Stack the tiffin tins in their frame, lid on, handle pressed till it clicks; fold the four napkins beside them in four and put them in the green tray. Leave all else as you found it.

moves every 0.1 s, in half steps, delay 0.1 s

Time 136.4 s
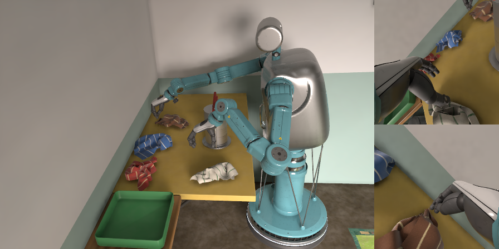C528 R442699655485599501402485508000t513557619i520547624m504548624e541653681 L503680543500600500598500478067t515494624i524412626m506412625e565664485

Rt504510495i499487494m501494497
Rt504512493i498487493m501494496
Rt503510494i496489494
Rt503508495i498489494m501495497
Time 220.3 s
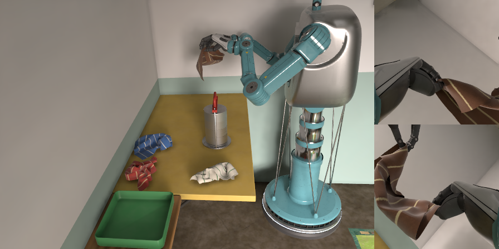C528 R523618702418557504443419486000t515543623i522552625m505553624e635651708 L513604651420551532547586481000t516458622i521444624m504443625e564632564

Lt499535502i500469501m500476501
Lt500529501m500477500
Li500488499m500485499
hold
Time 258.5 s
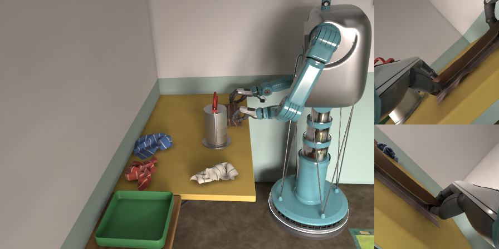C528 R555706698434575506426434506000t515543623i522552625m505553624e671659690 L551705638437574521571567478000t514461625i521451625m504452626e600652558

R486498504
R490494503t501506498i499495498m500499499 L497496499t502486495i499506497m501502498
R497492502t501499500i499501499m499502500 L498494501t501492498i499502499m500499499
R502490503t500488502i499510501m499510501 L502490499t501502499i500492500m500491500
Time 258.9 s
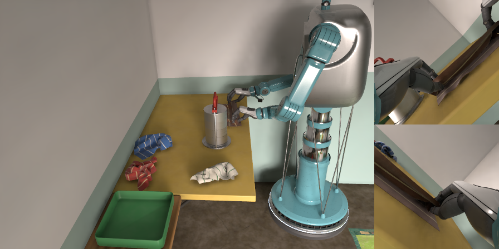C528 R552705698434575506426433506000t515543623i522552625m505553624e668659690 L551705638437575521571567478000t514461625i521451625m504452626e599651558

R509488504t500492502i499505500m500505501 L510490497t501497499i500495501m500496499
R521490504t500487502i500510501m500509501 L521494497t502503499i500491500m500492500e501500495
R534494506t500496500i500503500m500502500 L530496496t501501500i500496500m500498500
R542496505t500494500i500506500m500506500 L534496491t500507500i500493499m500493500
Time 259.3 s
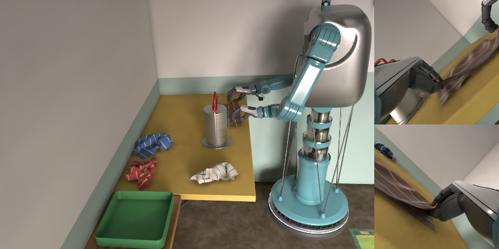C528 R554703699434575506425434506011t515534624i521560625m504560625e671659691 L553703637437575521571567477000t515460624i521445626m504446625e599651556

R547494505t500499500i500501500m500501500 L540496488t500503500i500499500m500498500
R549492504t500496500i500504500m500504500 L543492482t500507500i500494500m500493500
R543486502t500498500i500502500m500502500 L542486480t500503500i500498500m500498500
R530468496499500498500t500493500i500507500m500507500 L533468473499500498500t500507500i500493500m500493500
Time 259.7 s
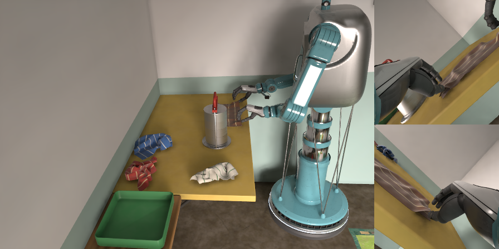C528 R564702700434575506425434506020t515529625i521564625m504564625e681658692 L561702635437575521571567477010t515466624i521440625m504441625e603652553

R515450491498500497500t500498500i500502500m500502500 L523450468498500497500t500502500i500498500m500498500e493484457
R506450487500500496500t500494500i500506500m500506500 L513452474498500497500t500507500i500494500m500493500
R502464487t500495500i500505500m500505500 L503464482498500497500t500510500i500490500m500490500
R499482494 L499480491t500510500
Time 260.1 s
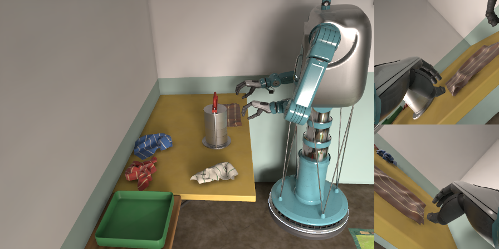C528 R569693698436576505424435506029t515525624i521569625m504569625e688657693 L566693629438576520572565477020t515471624i521435625m504435625e602649545

R499494498
hold
hold
hold
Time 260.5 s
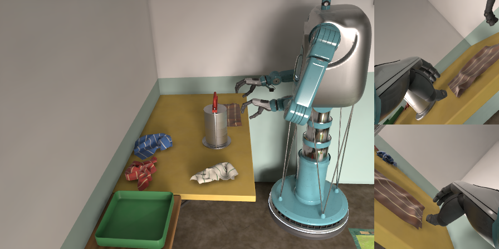C528 R568691698436576505424436506039t515520624i521574625m504574625e688657692 L566691628439577520573564476040t515480624i521426625m504426625e602649543

hold
R503492501 L497496511494506501500t500501500m500499500
R505480501 L495488524488512503500t500502500i500499500m500498500
R510472501 L493482535483518503500
R511466503 L490480543478524502500i500498500
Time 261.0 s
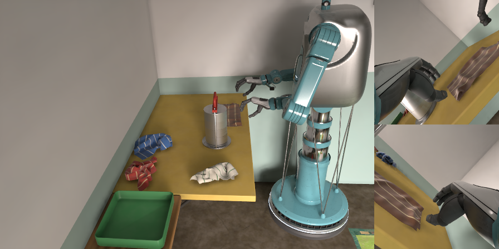C528 R569688698436576505424436506039t515520624i521574625m504574625e689656693 L566689631439577519571563468041t515482624i521425625m504425625e601648544

R511464503 L488480547477526500500
R511464503 L489480548477526500500t500502500i500498500m500499500
R511466503 L487480549478526499500e458482527
R512466505 L487480549478526499500m500498500e455480529
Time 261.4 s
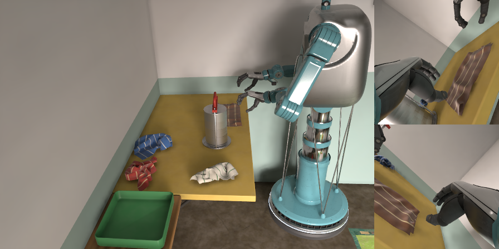C528 R572680698436577506424436506039t515520624i521574625m504574625e693655694 L563685641442580516562556445044t515483624i521423625m504424625e594646548

R512468505 L486482550480526498500i500499500e456478531
R511468503 L487484552479526496500
R511468503 L485484553481528495500
R511470503 L484484556483528494500
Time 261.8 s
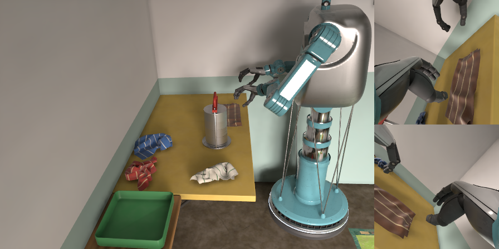C528 R574673699436576506424436506039t515520624i521574625m504574625e695654696 L561682652446583514550545426047t515484624i521422625m504422625e585642555

R511472503 L484488556482528492500
R510474506 L483490559483528491500
R510474506 L483492559482528490500
R509474504500502500500 L482492560484528489500e455448554
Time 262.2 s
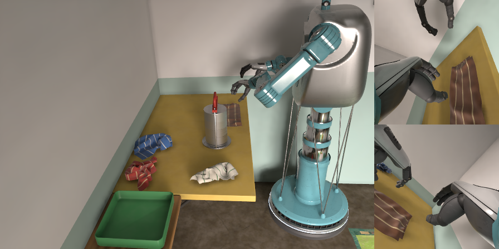C528 R577667700436577506424436506039t515520624i521574625m504574625e698652698 L558679664453588513535532412047t515484624i521422625m504422625e576635564

R509476504 L482492560483528487500
R509478504498502501500 L481492558484526484500
R510478506499502503500 L482494557484526484500
R510480506501502502500i500499500m500499500 L483494559484526484500
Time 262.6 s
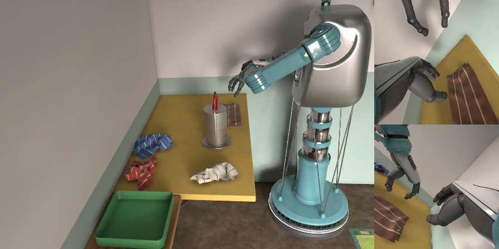C528 R579662701436576506424435508039t515520624i521574625m504574625e699652699 L554678677464593510519517403047t515484624i521422625m504422625e568623576

R508482505501502502500 L482494560484524481500
R508484505501504502500t501501500 L481496558483524480500
R508484505499504503500 L478496557483522480500
R508486505499504503500 L478492557486520480500e541490592
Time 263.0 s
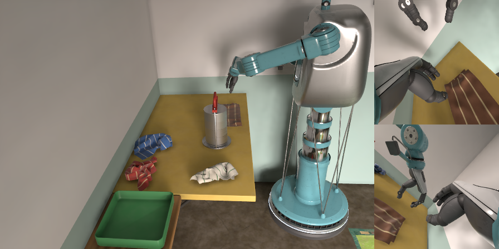C528 R581658702435575508425434509038t515520624i521573625m504573625e701651698 L550678689478597503502503400047t515484624i521422625m504422625e565610593

R505488504 L485494549490518483500e552510583
R504492502501502502500 L493502532492514486500
L496502516496508493500
hold
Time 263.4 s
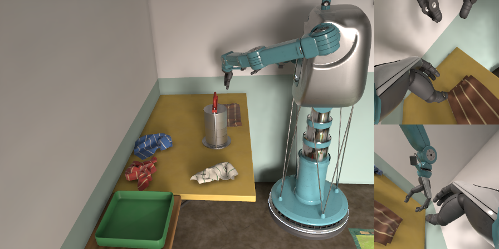C528 R582656703434574509426433510037t515521624i521573625m504573625e702651697 L548677698490599497490496401047t515484624i521422625m504422625e575609611

hold
hold
R500500500
hold
R500504500 L500506500e501510497
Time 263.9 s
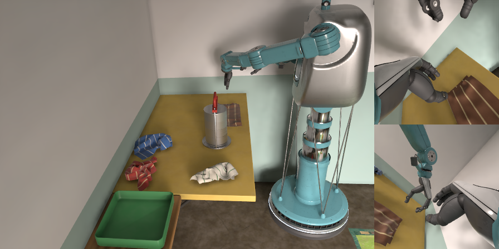C528 R582656703434574509426433510037t515521624i521573625m504573625e702651697 L548677699490599497490496401047t515484624i521422625m504422625e576609613

R500516500e499514503 L500520500e502536496
R500534500e500530500 L500536500e501562495
R500548500499500498500e500540496 L498548501e501574495
R498556501e501542490 L497556499e503576498
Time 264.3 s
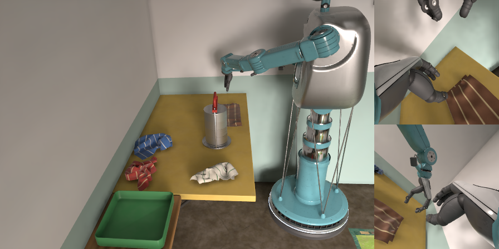C528 R582660703434574509426433510037t515521624i521573625m504573625e702654697 L548681698490599497490496401047t515484624i521422625m504422625e577616613

R500550500e500540493 L498550501e503568498
R500544500e501538495 L501544502e500564496
R500540500e501538495 L500540500e497564495
R500536500e500538496 L499536498e498564492
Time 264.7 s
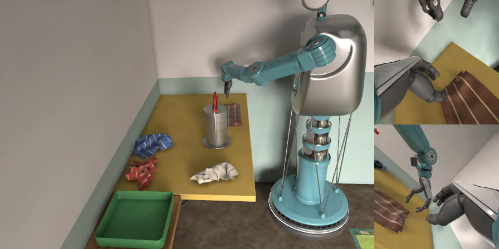C528 R582671703434575509426434511037t515521624i521573625m504573625e702663695 L548692699490599497490496401047t515484624i521422625m504422625e577631612

R500524500501500502500e499536498 L500524500e496560493
R500508500e499520498 L500508500e501536497
hold
hold
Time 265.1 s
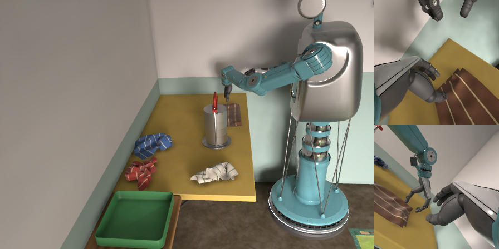C528 R582676703434574509426433510037t515521624i521573625m504573625e702670695 L548697698490599497490496401047t515484624i521422625m504422625e577643611

hold
hold
L501510502502500499500
L502518503502500496500
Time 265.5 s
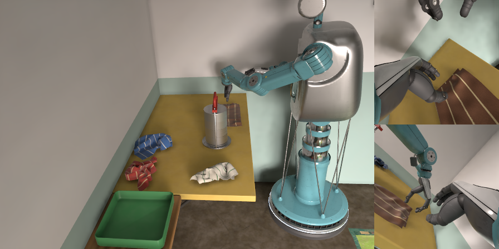C528 R582676703434574509426433510037t515521624i521573625m504573625e702669695 L548697698489599497490496401047t515484624i521422625m504422625e577643611

L503528505501500495500e503494510
L501532506502500496500e502490511
L499528503e502492508
L500520500e504494507
